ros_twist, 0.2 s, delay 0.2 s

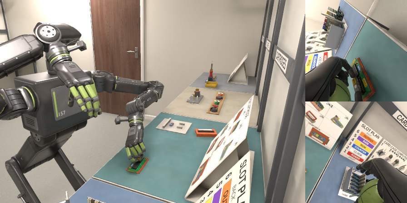R 401 -169 307, 0 0 -100, 100 0 0, 96, tips 15 -12 123, 21 106 124, 4 106 125, -13 107 122, -28 104 102. L 440 58 16, 44 7 -89, -21 98 -3, 20, tips 16 -23 107, 17 -70 108, 6 -45 63, -11 -43 56, -22 -42 51. Base. Camera 908 -569 538, -52 79 -33, 84 55 1

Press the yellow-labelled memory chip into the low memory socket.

right_twist: {linear: {x: 0.000, y: 0.000, z: 0.000}, angular: {x: 0.00, y: 0.00, z: 0.00}}
right_gripper: {position: 0.096}
right_thumb: {thumb_x: 0.000, thumb_y: 0.000, thumb_z: 0.000}
right_index: {index_x: 0.000, index_y: 0.000, index_z: 0.000}
right_middle: {middle_x: 0.000, middle_y: 0.000, middle_z: 0.000}
right_ring: {ring_x: 0.000, ring_y: 0.000, ring_z: 0.000}
right_little: {little_x: 0.000, little_y: 0.000, little_z: 0.000}
left_twist: {linear: {x: 0.004, y: 0.001, z: -0.008}, angular: {x: 0.00, y: 0.00, z: 0.00}}
left_gripper: {position: 0.005}
left_thumb: {thumb_x: 0.000, thumb_y: 0.000, thumb_z: 0.000}
left_index: {index_x: -0.003, index_y: 0.005, index_z: -0.004}
left_middle: {middle_x: 0.000, middle_y: 0.000, middle_z: 0.000}
left_ring: {ring_x: 0.000, ring_y: 0.002, ring_z: 0.005}
left_little: {little_x: 0.000, little_y: 0.000, little_z: 0.000}
cmd_vel: {linear: {x: 0.000, y: 0.000}, angular: {z: 0.00}}
